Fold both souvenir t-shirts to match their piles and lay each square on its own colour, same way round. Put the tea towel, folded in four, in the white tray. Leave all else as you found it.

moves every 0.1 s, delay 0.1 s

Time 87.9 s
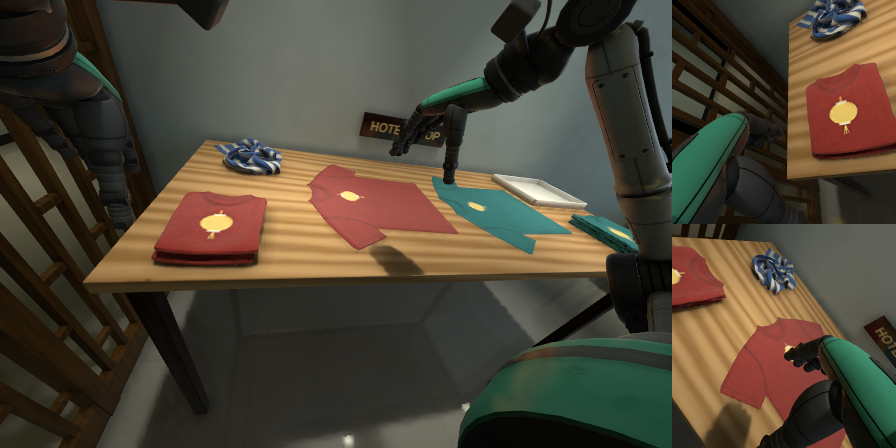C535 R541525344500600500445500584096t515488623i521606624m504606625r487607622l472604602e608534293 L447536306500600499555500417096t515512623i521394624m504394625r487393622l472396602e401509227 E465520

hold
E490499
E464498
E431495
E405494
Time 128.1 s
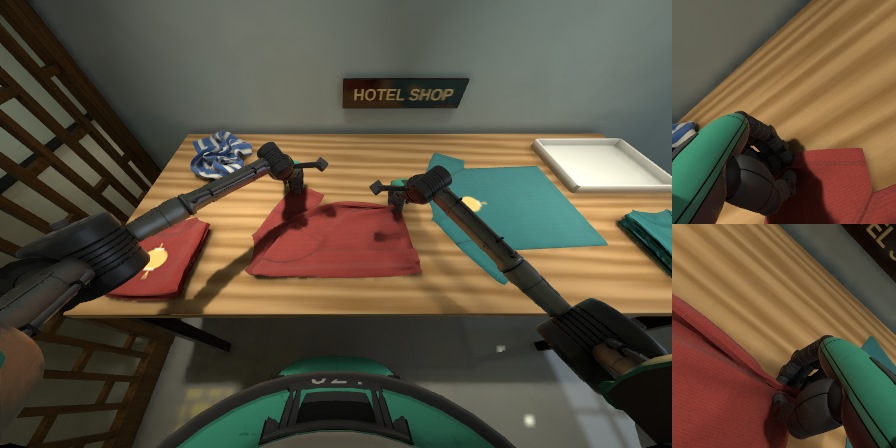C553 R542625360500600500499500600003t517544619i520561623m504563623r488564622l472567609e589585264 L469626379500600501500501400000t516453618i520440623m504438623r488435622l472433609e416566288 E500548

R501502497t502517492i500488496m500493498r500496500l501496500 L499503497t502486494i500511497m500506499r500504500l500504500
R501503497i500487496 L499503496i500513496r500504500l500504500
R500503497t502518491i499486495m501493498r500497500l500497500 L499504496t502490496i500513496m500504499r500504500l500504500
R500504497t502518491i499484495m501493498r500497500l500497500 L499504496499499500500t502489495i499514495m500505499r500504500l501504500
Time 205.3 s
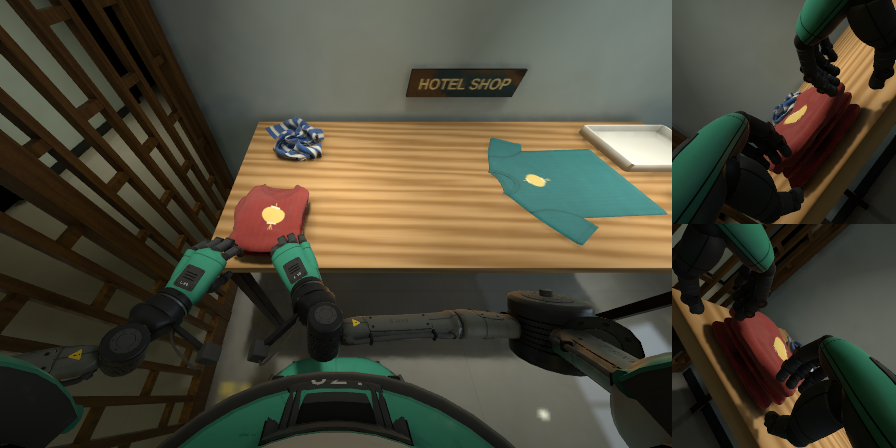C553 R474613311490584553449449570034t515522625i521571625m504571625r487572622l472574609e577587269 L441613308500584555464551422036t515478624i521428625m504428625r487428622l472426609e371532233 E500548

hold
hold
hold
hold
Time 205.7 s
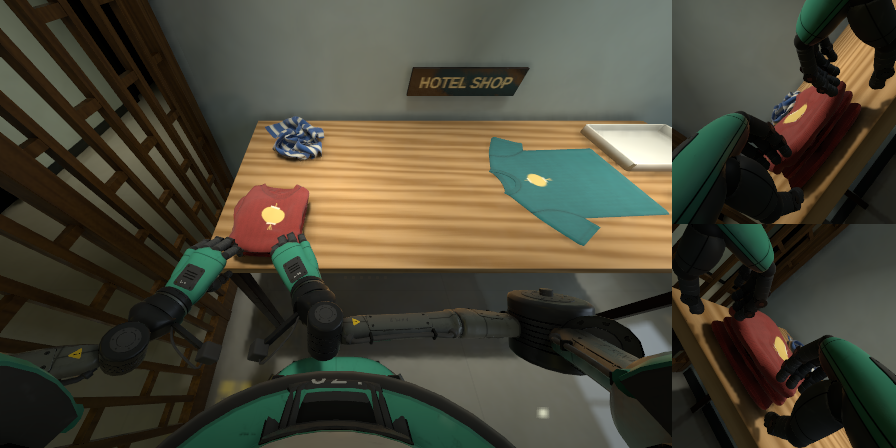C553 R474613311490584554449449569034t515522625i521571625m504571625r487572622l472574609e577587271 L441612308500583555463551422036t515478624i521428625m504428625r487428622l472426609e371532235 E500548

hold
hold
R500495502 L499496503500500499500
R500491508499501501500 L498492509
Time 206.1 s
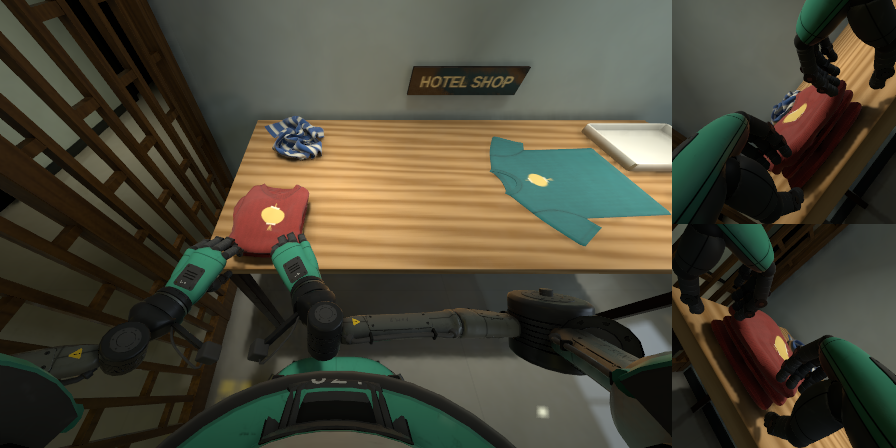C553 R474613311490584554449449570034t515522625i521571625m504571625r487572622l472574609e577587270 L441613308501584555464551422036t515478624i521428625m504428625r487428622l472426609e371532234 E500548

R501486514497502502500 L497489516499501498500
R502484518496502503500 L496487521498501497500
R502483520496502503500 L495485523497502497500
R503485521496503503500 L495484522497503497500
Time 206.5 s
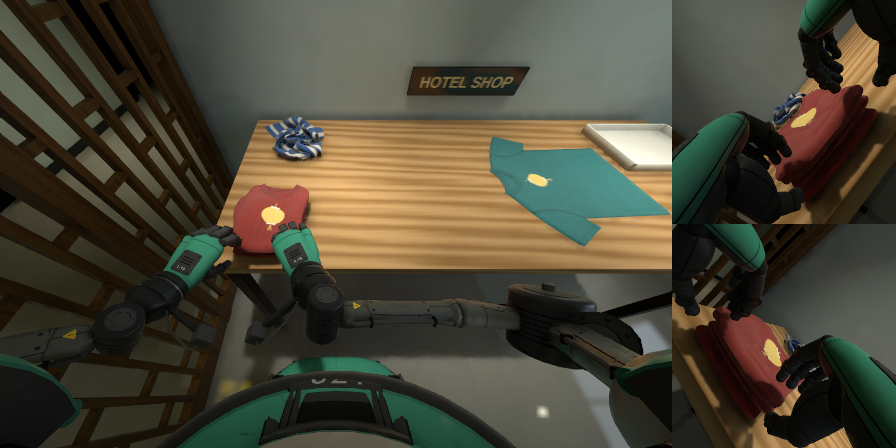C553 R474607317488586550453451573034t515522625i521571625m504571625r487572622l472574609e577585273 L439608315504585553464551422036t515478624i521428625m504428625r487428622l472426609e371529234 E500548

R504487521495503504500e500493509 L495486523496503497500
R504490522495503504500e502492509 L494488525495504496500
R504492523494502504500 L494490526494504496500
R503494523493502504500 L494492525493503495500
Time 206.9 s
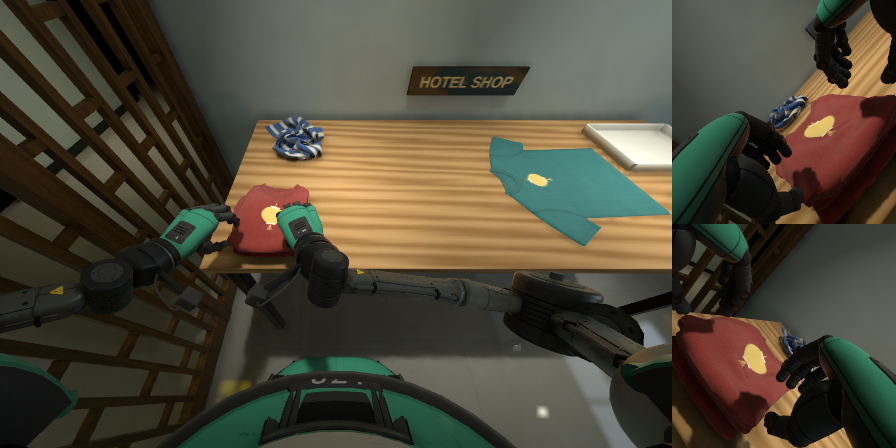C553 R476602326486588544458454578034t515522625i521571625m504571625r487572622l472574609e578582276 L437603325511588547462547420036t515478624i521428625m504428625r487428622l472426609e371527234 E500548

R503496519494501503500 L496494521494503496500
R502498513496501502500 L498496516496502497500
R502499507498501501500 L499498508498501498500
R501499502
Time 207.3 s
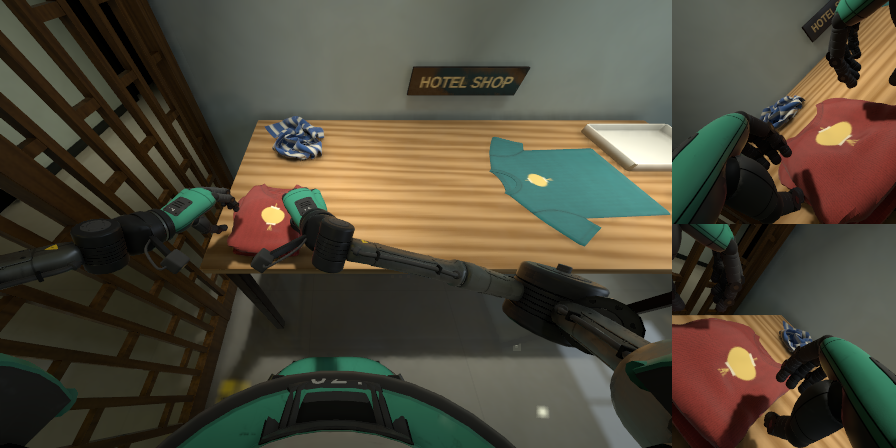C553 R477601333483591537462459583034t515522625i521571625m504571625r487572622l472574609e578581278 L436601333517590539462543418036t515478624i521428625m504428625r487428622l472426609e371530236 E500548

L500499500
L500499500500500500500
L500500500
hold
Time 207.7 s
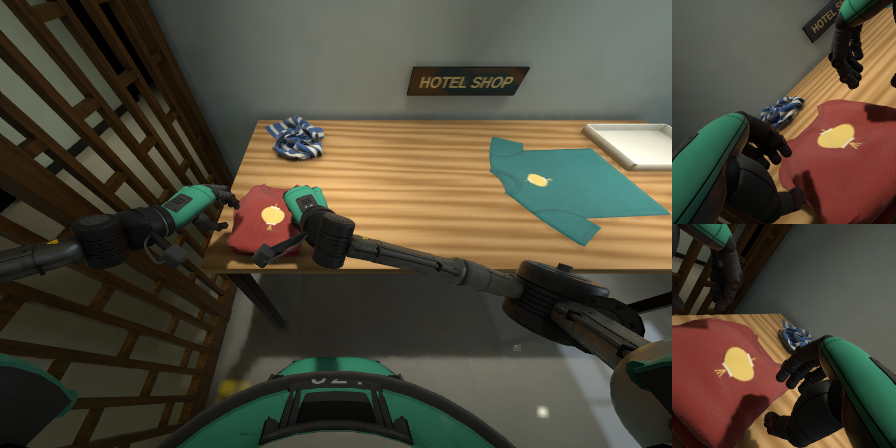C553 R477601333483591537462459583034t515522625i521571625m504571625r487572622l472574609e578581278 L436601333518591539462543418036t515478624i521428625m504428625r487428622l472426609e371530236 E500548

hold
Lt515494500i501488501m500496502r500499500
Lt541474492i502469498m500479504r500488502l499496500
Lt551454477i504446485m500444495r498470500l495483498
Lt535440461i505445474m501430479r496441485l491468490
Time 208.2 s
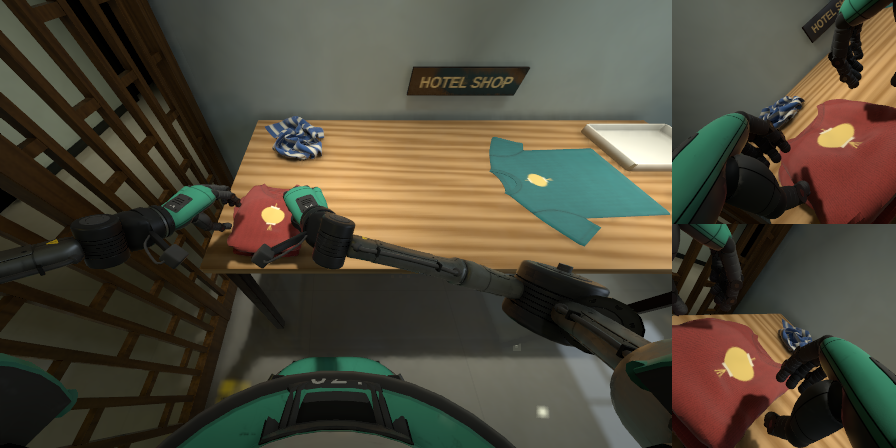C553 R477601333483591537462459583034t515522625i521571625m504571625r487572622l472574609e578581278 L436601333518591539462543418040t544464622i522406625m504414629r487420623l471423609e371530236 E500548

Lt505442456i503466479m501446474r496443477l491464483
Lt488461470i501486489r498467482l494474484
Lt486481486i501493493m500491491r499489491l497486489
Lt491494498r500495494l499493493
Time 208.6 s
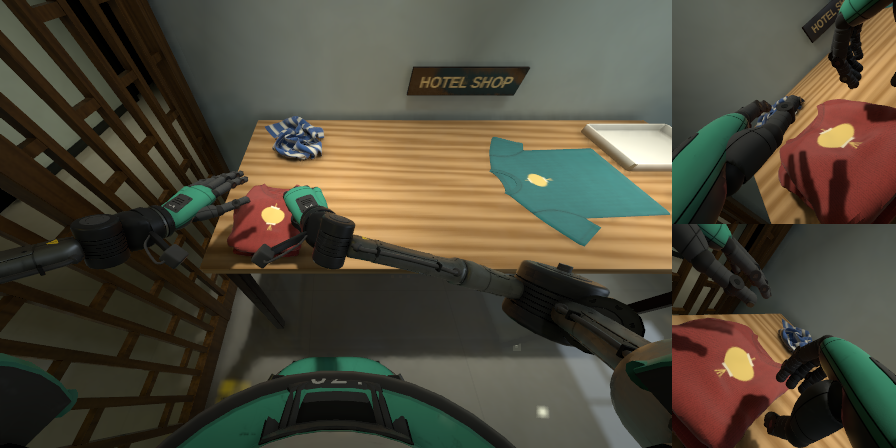C553 R477601333483591537462459583034t515522625i521571625m504571625r487572622l472574609e578581278 L436601333518591539462543418030t562400575i526360601m504349604r483361604l462384592e371530236 E500548

Ri500501501 Lr499495494l499495494
Rt515506500i501512501m500505502r500501500 Lt498499501
Rt540525493i502533497m499523504r499513502l499504500 Lr500498498
Rt551545478i504555484m499556495r498539498l495519497
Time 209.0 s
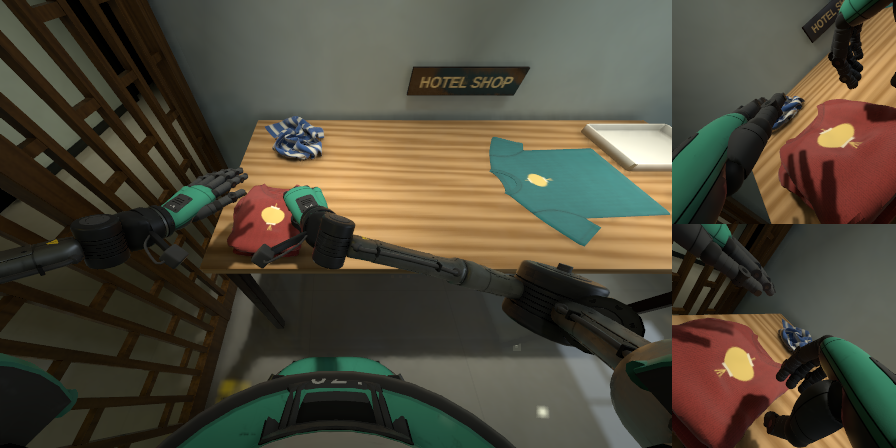C553 R477601333483591537462459583037t524525625i521579626m504575627r487573622l472574609e578581278 L436601333518591539462543418030t556397575i527357597m504347602r482356598l460378586e371530236 E500548

Rt536560462i504553477m500570479r496556487l491534489 Lt498499499
Rt502561455i503537476m501554474r496554476l491536482 Lt500500499
Rr497533479l494528480
Rt487517488i501507492m500508492r499514488l497515487 Lt501500500
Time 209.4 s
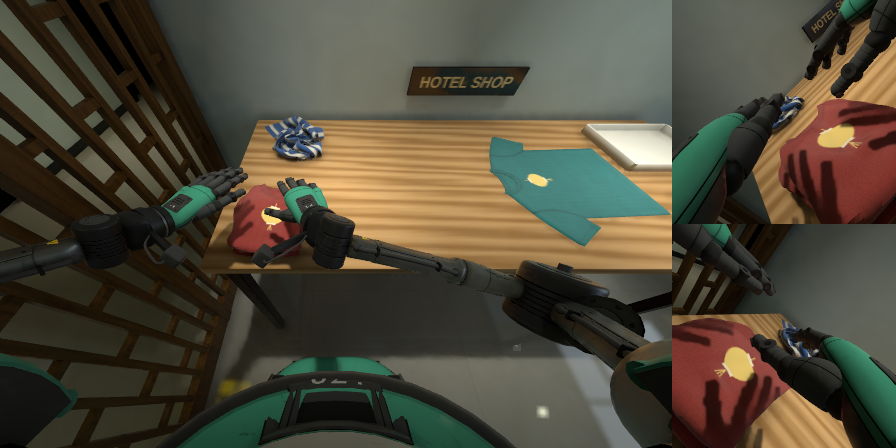C553 R477601333483591537462459583035t568594581i526639602m504648607r483636606l462611596e578581278 L436601333518591539462543418030t555396574i527357597m504347602r483355597l460378585e371530236 E500548

Rt492504499m500503497r500505495
R500500500l499503497
R499502501499500500500t498501500 L501501501499500500500
R499504502t500501499 L502503503499499500500t501500500
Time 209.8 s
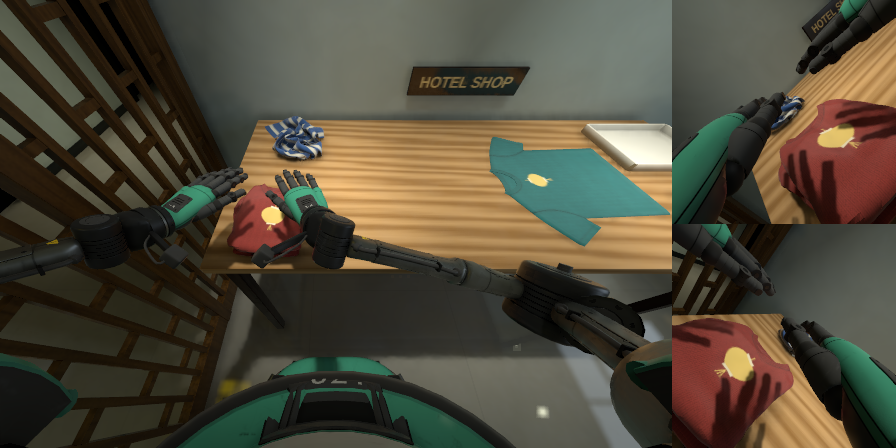C553 R477601333483591537462459583030t555603576i527643597m504653602r482644598l460622586e577581278 L436601333518591538462542418030t556396574i527357597m504347602r483355597l460378585e371530236 E500548

R499505503499500499500 L502505503499499501500
R499505503498501499500 L502505503499499501500
R499504503t501500499 L502504503498499501500t499500500
R499504502499501500500 L502504503t498499500
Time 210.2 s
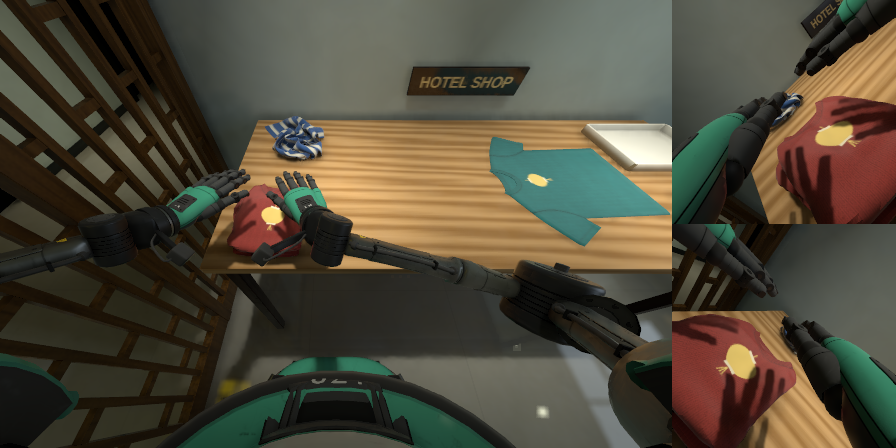C553 R476603335484592535462461584029t556604575i527643597m504653602r482644598l460623585e576581278 L437603335516592537463540417030t557397574i527357597m504347602r483355597l460378585e371534237 E500548

R499504502t499500500 L502504503499499500500
R499505502499500499500 L502504502499499500500t499500500
R499505503498500499500 L503504502498499501500
R499504503 L502505502
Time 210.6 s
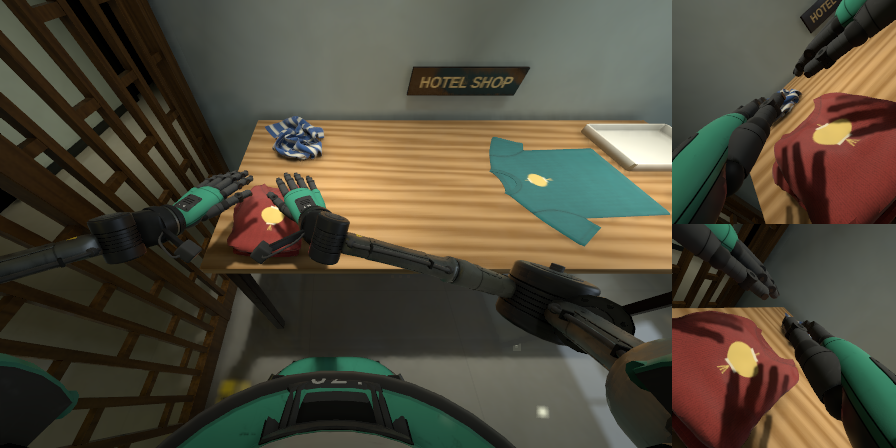C553 R476605336485593534462463585029t555604575i527643597m504653602r482644598l460623585e575581279 L437605336516592535463538415030t555396574i527357597m504347602r483355597l460378585e371537239 E500548

R499504502499501500500 L502505503
R499505502 L502505502499500500500
R499505502499501500500 L502505502t500499500
R499505502 L501504502499499501500
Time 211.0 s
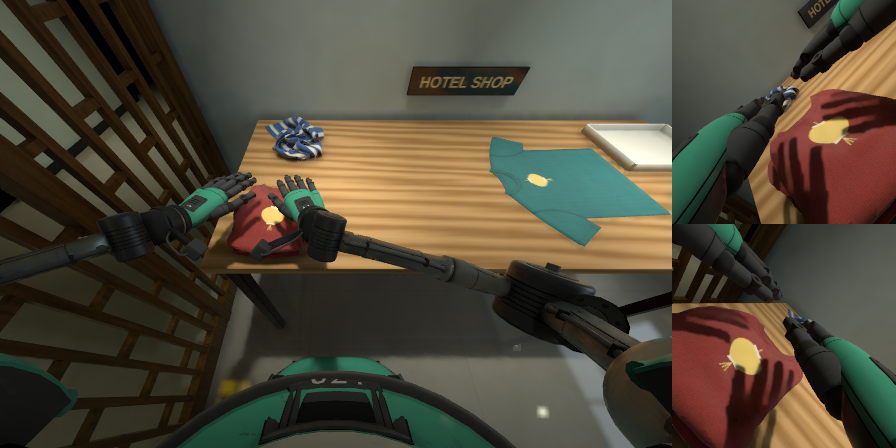C553 R475607337486593533463464586029t555604575i527643597m504653602r482644598l460623585e574582279 L438607337515593533463536414030t556397574i527357597m504347602r483355597l460378585e372540240 E500548

R499505502499501499500e498498503 L501504502499499501500
R500505502 L502505502498499501500
R500505502 L502505502
R499506501499500500500 L502505502
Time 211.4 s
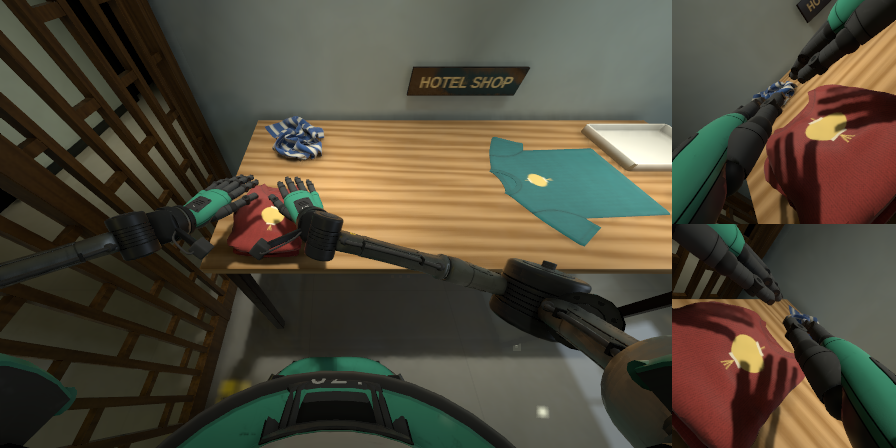C553 R475610338487594532464466587029t555604575i527643597m504653602r482644598l460623585e573581279 L439610338513594531464534413030t556396574i527357597m504347602r483355597l460378585e372542241 E500548

R499506501 L501505501
R500505501499500500500 L501506501499500500500
R500505501 L501506501
R499505501 L501505501499499500500
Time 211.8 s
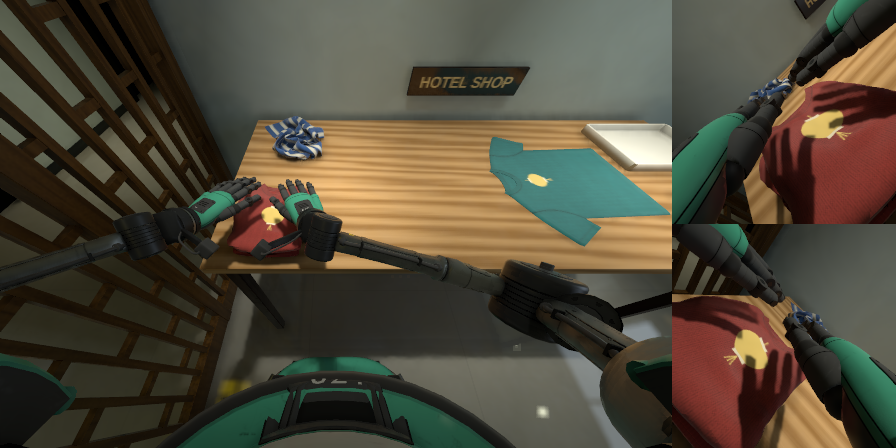C553 R475612338487594530464467587029t555604575i527643597m504653602r482644598l460623585e573582279 L439612338513594531464533413030t556396574i527357597m504347602r483355597l460378585e373544242 E500548

R499505501499501499500 L501505501
R500505500 L500505501
R500505500500500500500 L500505500
R500506500 L500505500
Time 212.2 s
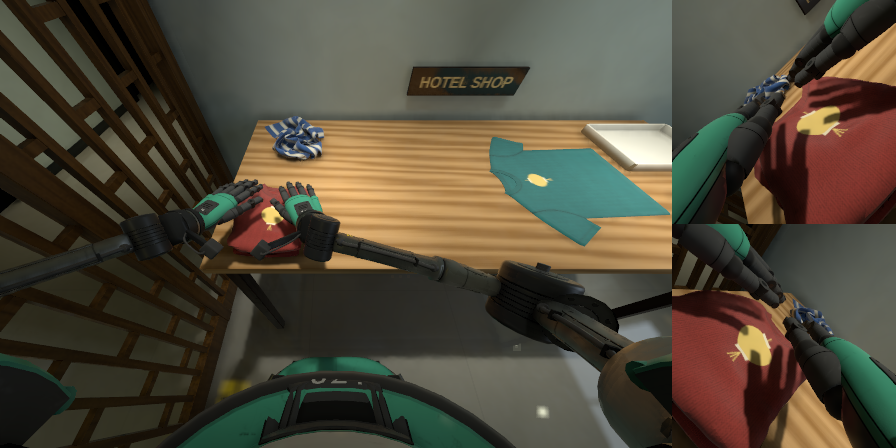C553 R475614338488595530464468588029t555604575i527643597m504653602r482644598l460623585e572582278 L439615339513595530465533412030t556396574i527357597m504347602r483355597l460378585e373546243 E500548

R500506500 L501505500
R500506500 L500506500
R500506500 L500506500
R500505500 L500505500
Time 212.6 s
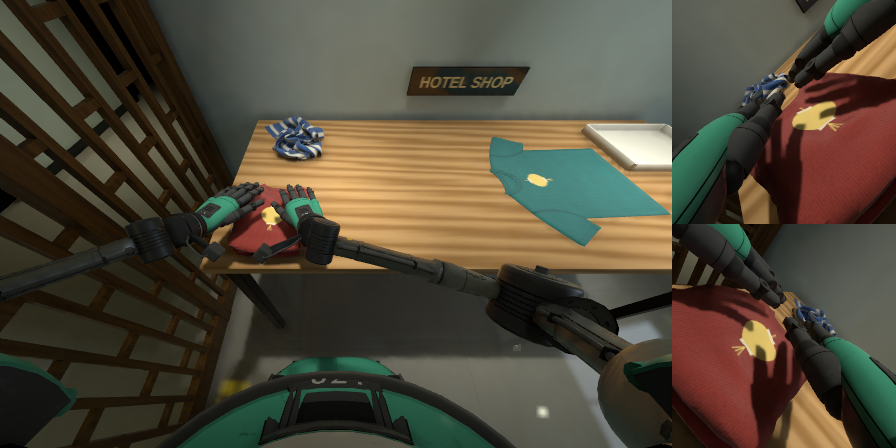C553 R475617339488595530464468588029t555604575i527643597m504653602r482644598l460623585e572583278 L440617338513595530465533412030t556396574i527357597m504347602r483355597l460378585e374548243 E500548

R500505500 L500505500
R500505500 L500506500
R500506500 L500506500
R500506500 L500505500
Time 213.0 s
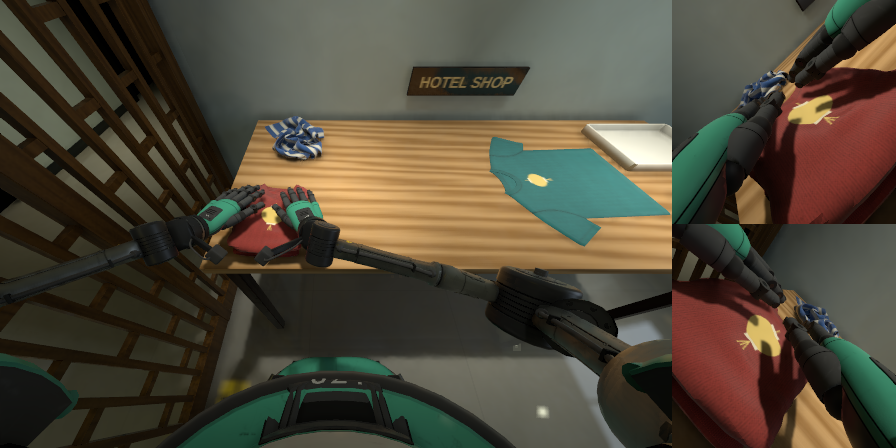C553 R475620339488595530464468588029t555604575i527643597m504653602r482644598l460623585e572584277 L440620339513595530465533412030t556396574i527357597m504347602r483355597l460378585e374550243 E500548

R500505500 L500505500
R500505499 L500505500
R500506499 L500506500
R500506500 L501506500
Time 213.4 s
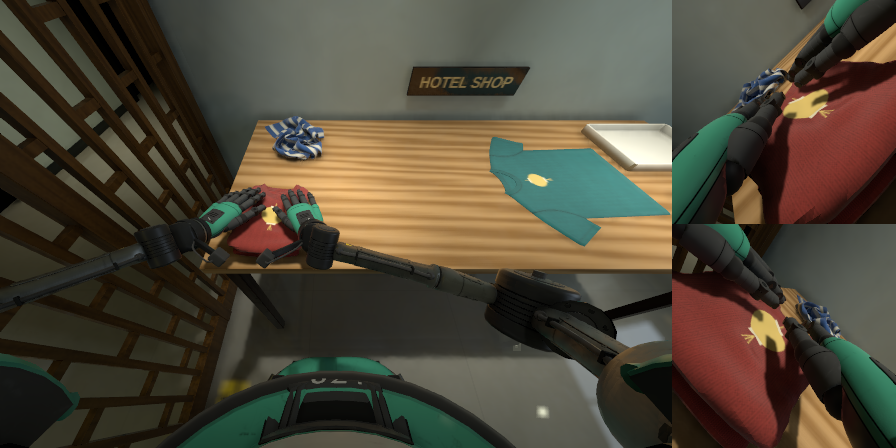C553 R475622338488595530464468587029t555604575i527643597m504653602r482644598l460623585e571584276 L440622339513595530465533412030t556396574i527357597m504347602r483355597l460378585e375551243 E500548

R500506500 L501506499
R501506500 L500505500
R500505500 L500505500
R500505500 L500506500
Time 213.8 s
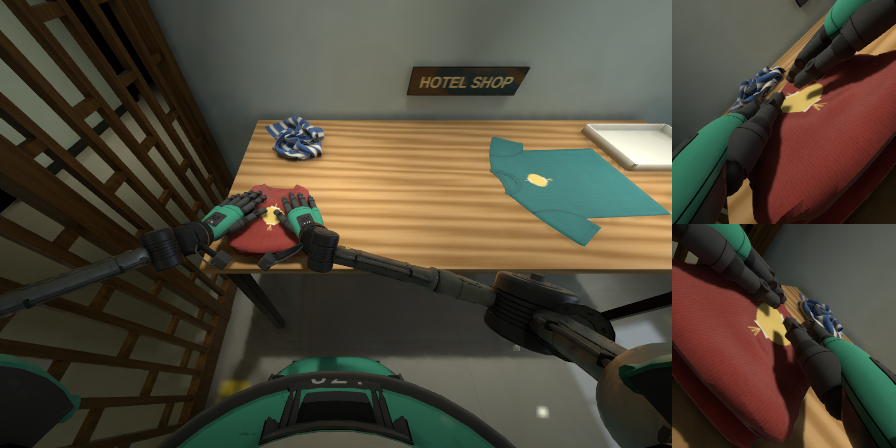C553 R475625339488595530464468588029t555604575i527643597m504653602r482644598l460623585e571585276 L440624339513595530465533412030t556396574i527357597m504347602r483355597l460378585e375553243 E500548

R500505500e500499501 L500506500
R500506500e500499501 L500506500
R500505500 L500505500
hold
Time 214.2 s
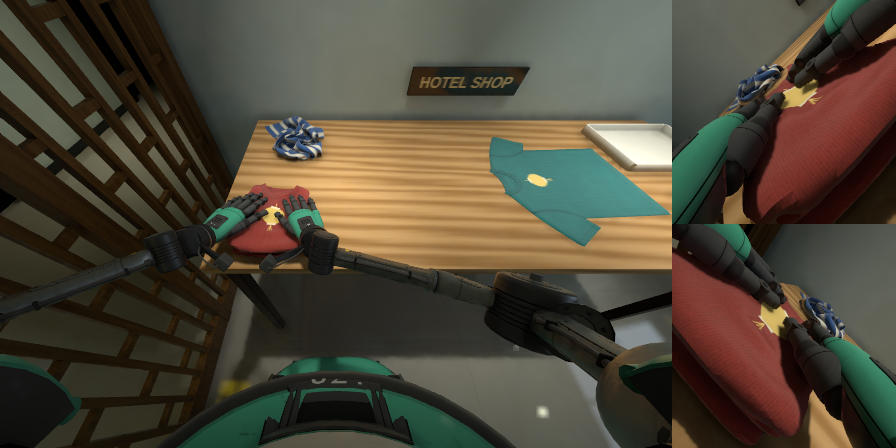C553 R475627339488595530464468587030t555604575i527643597m504654602r482645598l460623585e571585276 L440627339513594530465533412030t556396574i527356597m504346602r483355597l460378585e376555243 E500548

R500501500
hold
hold
R500501500 L500501500
R500502500501500500500m500498501 L500502500501500500500
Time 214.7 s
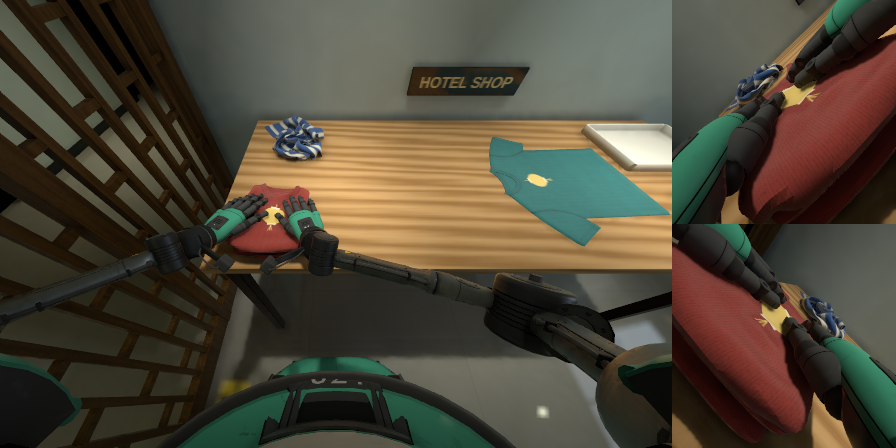C553 R475627339487594530464467587030t555604575i527643597m504654601r482645598l460623585e571585275 L440627339513594530465533412030t556396574i527356597m504346602r483355597l460378585e376555243 E500548

R500503501502500501500 L500503501502500500500i499501500
R500505502502500501500 L500505501503500499500
R500506502503501501500m501498502 L500506501503500499500m500501501
R500506502504501502500r500500499 L500506501504500499500t500500501
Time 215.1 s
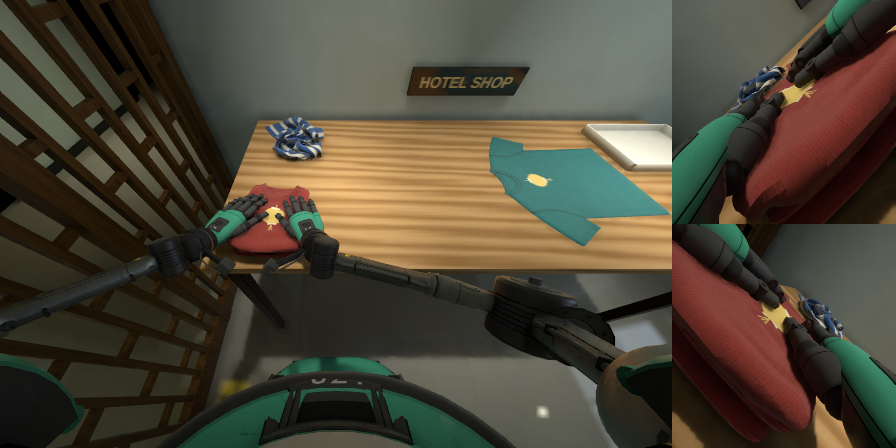C553 R474629339486593534465463586030t555604575i527644596m505654600r482645597l460623585e571586274 L440629339514593534465537414030t556396574i526357596m504346601r483355597l460378585e377558241 E500548

R500507502504500502500m500498503 L500506502504500498500r499501501
R500507502503500501500i500500501 L500507502503500498500
R500506502502501501500r500500501 L500507501503500499500t501501501i500501501
R500505501501501501500t501500500m500497504 L499506500t500500501r500501501
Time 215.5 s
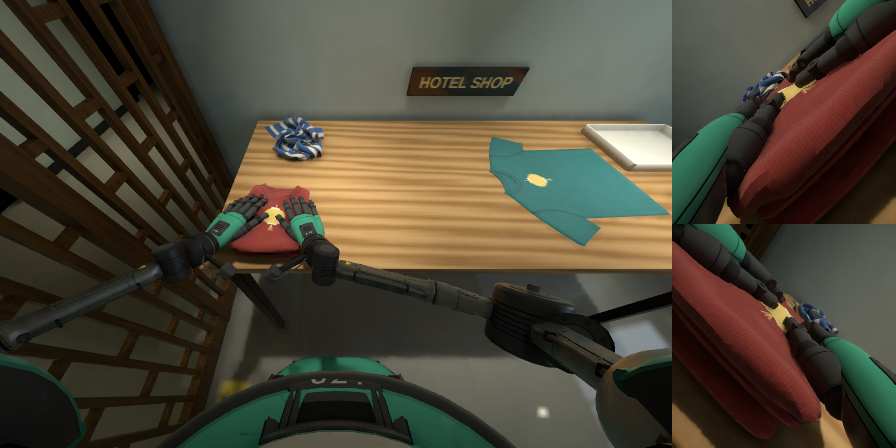C553 R474631340484590540466457584031t555604574i527645596m505654601r483646596l460623585e571588272 L440630341516590540466543417029t555396574i526357596m504347602r482355597l460378585e379563238 E500548

R500504501500500500500 L499505500
R500500501i500498502m499497504r500498502 L500501501t501501500
R500500501498500499500 L499501500i501501502r500501501
Lt500501500
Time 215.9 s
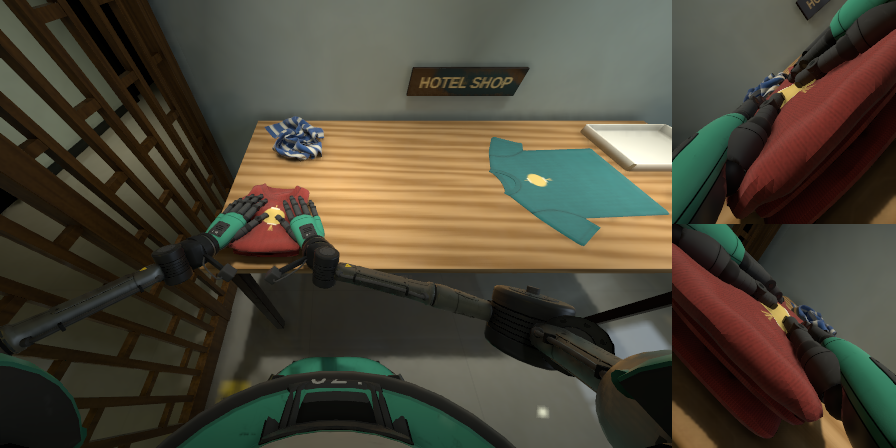C553 R474630340483590540466456583030t556604574i527644597m505653602r483645598l460623585e571588272 L440630340516590540466544417029t555396574i527357596m504347602r482355597l460378585e379563238 E500548

hold
R501502500i499499500 L500502500499500501500
Rr499500501 Lt500500501
Lt501500501
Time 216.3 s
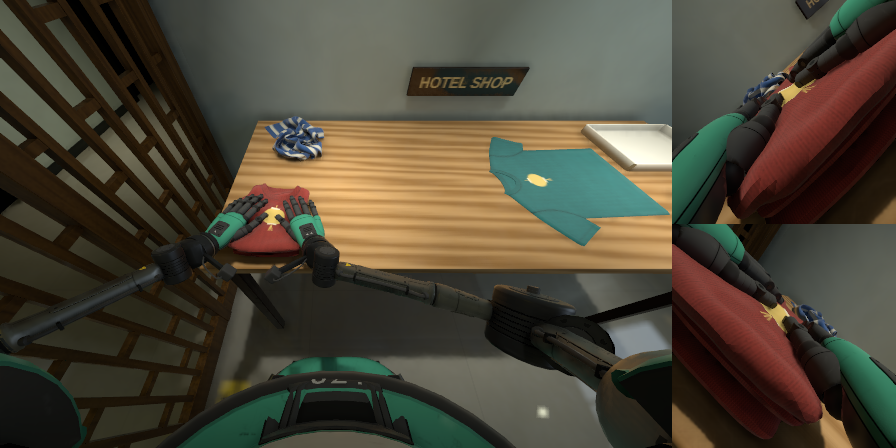C553 R474630340483590540466456583029t556604574i526643596m505654602r482645597l460623585e571588272 L440630340516590540466543416030t554396574i527357597m504347602r482355597l460378585e379562239 E500548

R500500501498500499500 L499501499499499500500t500500501i500500501
R500493501497500498500m499497503r500500499 L499494500498499501500t501500500
R501484501496500498500i500499502r500501498 L500484501497500502500
R501472502495500498500i501500501 L501472502496500502500i500500499
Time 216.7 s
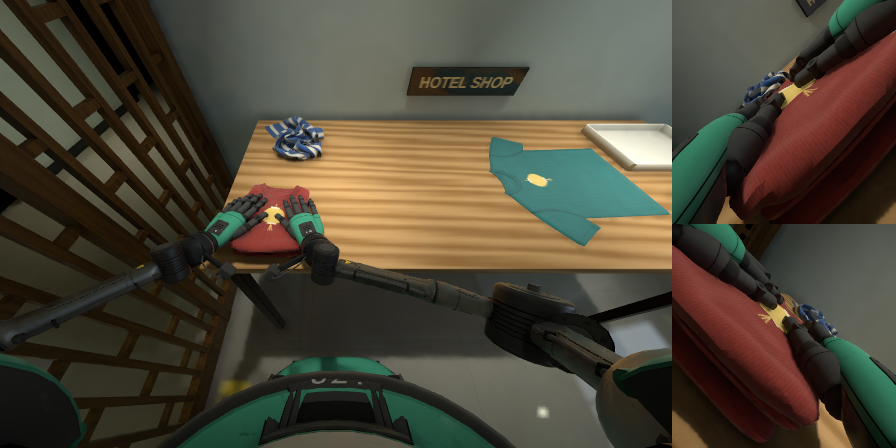C553 R474627340485591538466459585028t556604574i526643597m504651604r482644599l460623585e571587273 L440627340515591538466541415030t556396574i527357597m504347602r482356598l460378585e377559240 E500548

R503464503495501498500m500500499r500502497 L501464502495499502500i500498498
R509462504494502498500m501502498e505485515 L502462503494499502500i500499499m500499500r500499499
R516464505493503497500t499500500m501503497r500502497 L503464505493498502500
R522468507493504497500 L503469508493497502500
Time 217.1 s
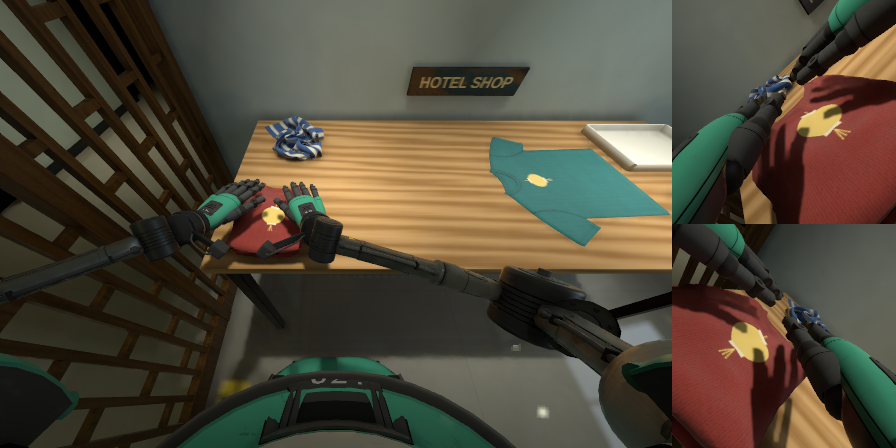C553 R478612341489595530467468589029t556604574i527643597m504653603r482643600l460623585e573582279 L441612342511595530467532412030t556396574i527356596m504346602r482355597l460378585e374548244 E500548

R527473509494505497500 L503474508494497502500i500499499m500500499
R530477510494506498500r500503497 L504477509494496502500m500501500
R532480510494506498500 L505480510494495502500
R534484511494506498500i500500499r500503496e516487504 L505483510494495502500
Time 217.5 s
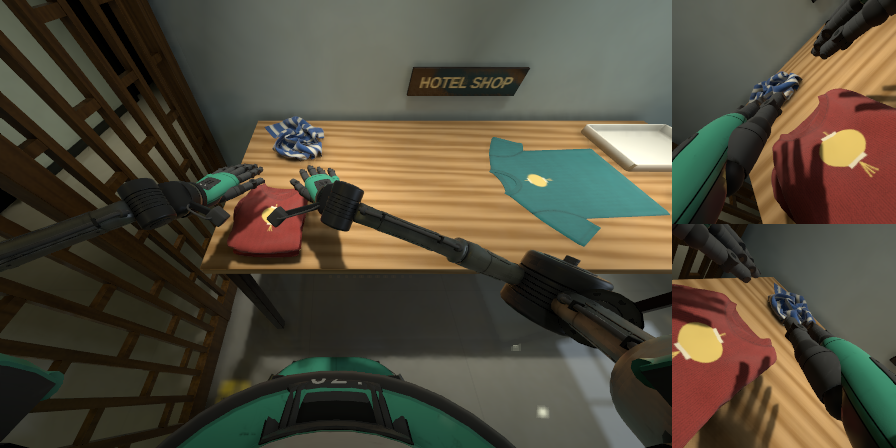C553 R491602345494597522474477594029t555604574i527643597m505654602r482645598l460623585e579577281 L442602345507597522471523407030t556396574i527355595m504347602r482355597l460378585e375548249 E500548

R536486511494507498500r500502497e517487503 L504486510494495502500m500499500
R537488511494507498500r500500499e517489501 L504489511495495502500
R535491510495507498500r500499501e515491499 L504491510495495501500
R528494509496506498500 L503494508496496501500
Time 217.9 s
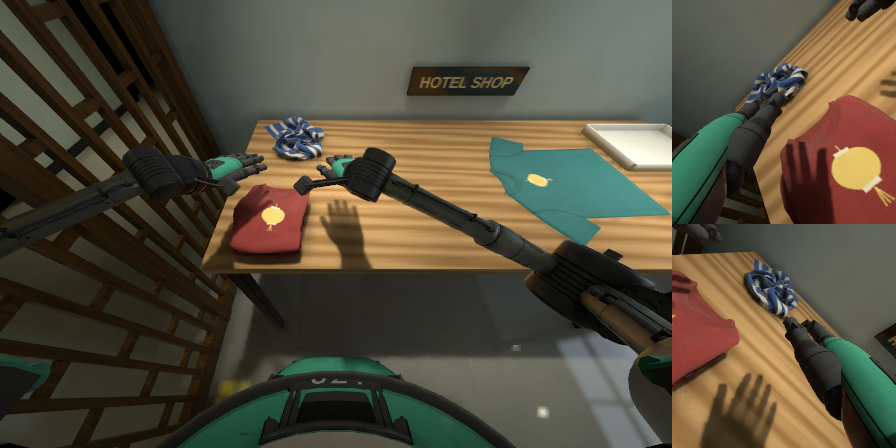C553 R506597349498599515483485597029t555604574i527643596m505654602r482645597l460623585e587572281 L443597349503599514478515404031t556396574i527355595m504346602r482355597l460378585e378551256 E500548

R520496507497504499500i500500501 L502496506497498501500
R510498503
hold
hold
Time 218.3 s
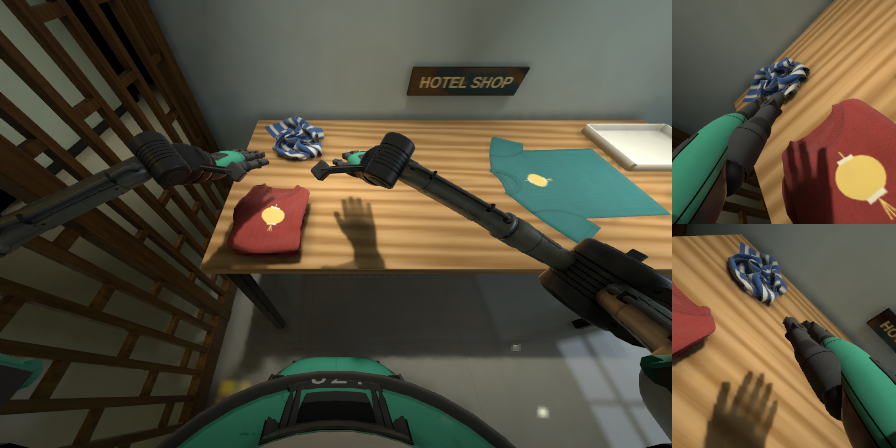C553 R511596351499599512486488598029t555604574i527643597m505654602r482645598l460623585e589571281 L444597351502599512479512403031t556396574i527355595m504346602r482355597l460378585e380552258 E500548

hold
R500500500i500500499
B500497500
B501491500
Ri500501500 B502485500
B503479500
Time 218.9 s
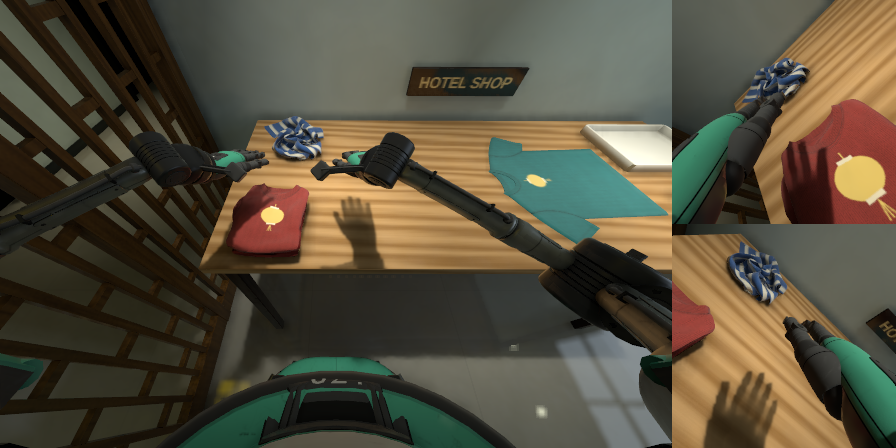C553 R512596351500599512486488598029t555604574i527643596m505654602r482645598l460623585e591571281 L444597351502599512479512403031t556396574i527355595m504346602r482355597l460378585e382552259 E500548

B503474500
B504468501
B505463501
B506457501
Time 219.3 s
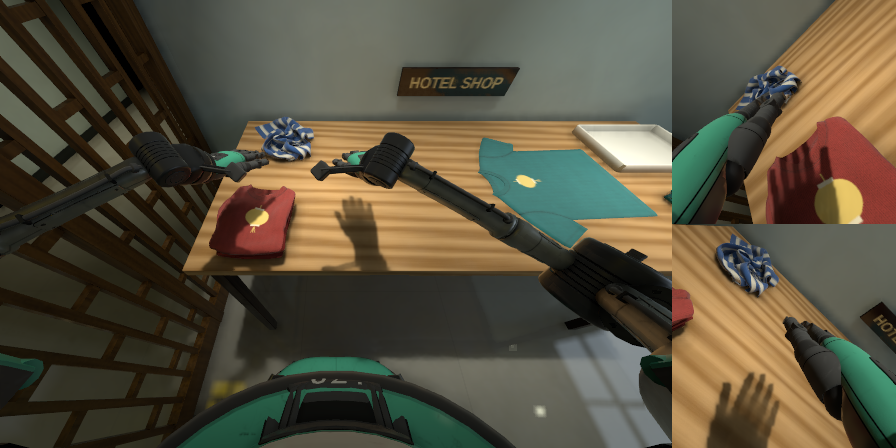C553 R512596351499599512486488598030t555604574i527644597m505654602r482645598l460623585e591571281 L444597351502599512479512403031t556396574i527355595m504346602r482355597l460378585e382552259 E500548

B506453500
B506448500
B507444501
B508440501
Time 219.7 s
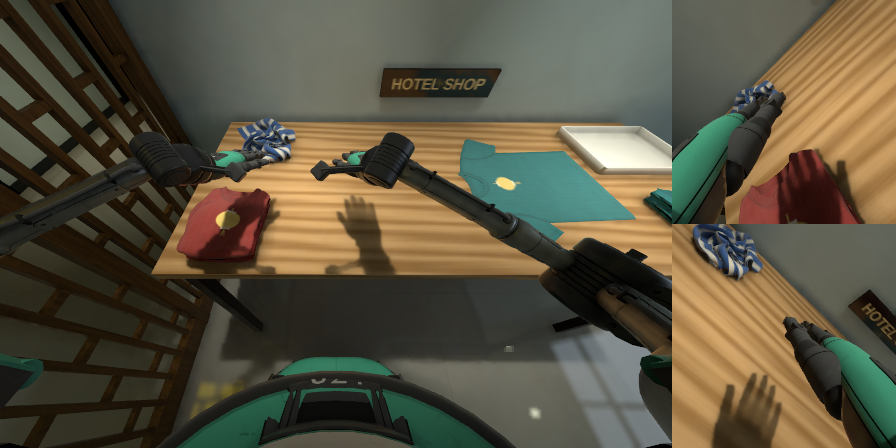C553 R511596351499599512486488598030t555604574i527644597m505654602r482645598l460623585e592571281 L444597350502599512479512403031t556396574i527355595m504346602r482355597l460378585e383552258 E500548

B508437501
B508434500
R501500500 B509431501
B509429501
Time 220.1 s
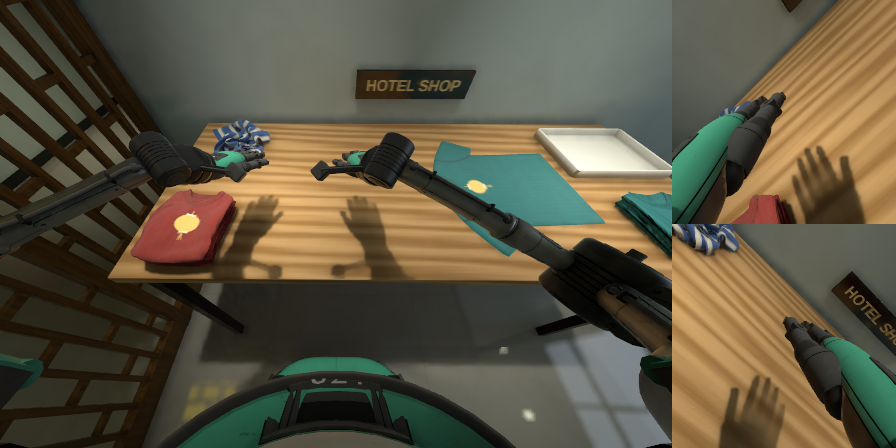C553 R511596351499599512486488598030t555604574i527644597m505654602r482645598l460623585e593571281 L444597350502599512479512403031t556396574i527355595m504346602r482355597l460378585e384552259 E500548

B509427501
B509427500
B510426501
B510426501
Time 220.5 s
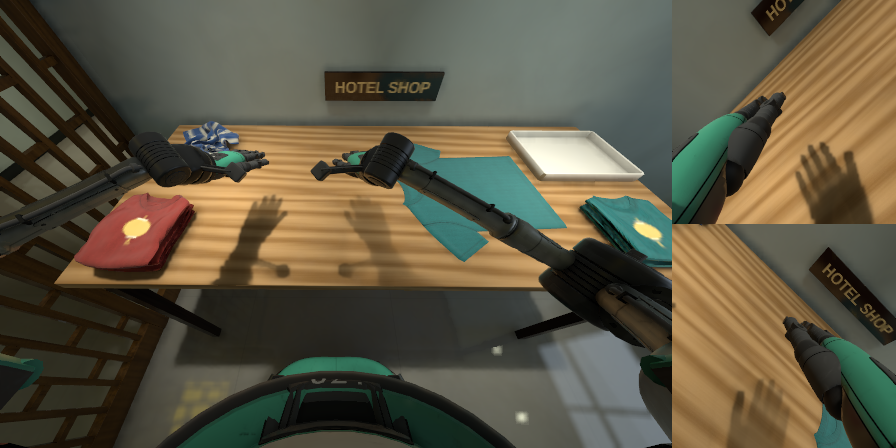C553 R511596351499599512486488598030t555604574i527644597m505654602r482645598l460623585e592571281 L444597351502599512479512403031t556396574i527355595m504346602r482355597l460378585e384552259 E500548

B509426501
B509427500
B509428501
B509431501
